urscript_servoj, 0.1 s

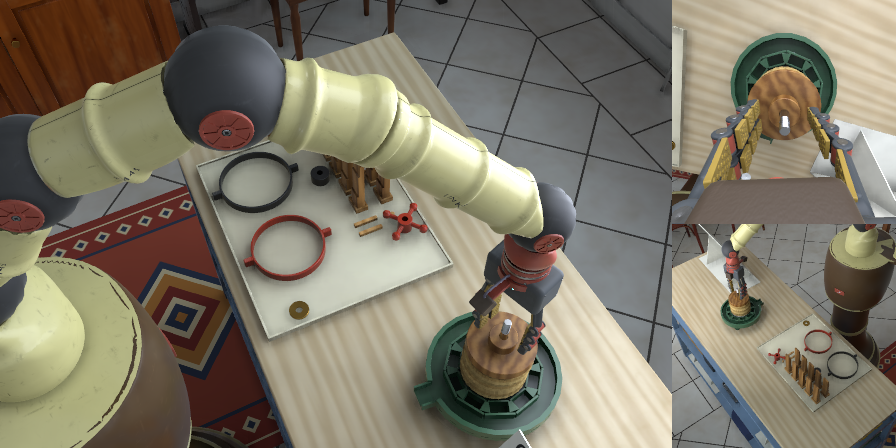R joints 33 38 20 75 -1 47 -36, 602 -385 201, 0 -1 -100, 7 -100 0, 60. Torso joints 382. Base. Camera 127 -645 1163, 34 48 -81, 78 -62 -5
servoj([0.5797, 0.6671, 0.3423, 1.3080, -0.0147, 0.8166, -0.6348])
rq_move(139)
set_torso([0.382])
set_base([0.000, 0.000, 0.0000])

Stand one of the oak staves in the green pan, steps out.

servoj([0.5485, 0.6841, 0.3137, 1.2658, -0.0136, 0.8734, -0.6588])
rq_move(212)
set_base([0.000, 0.000, 0.0001])
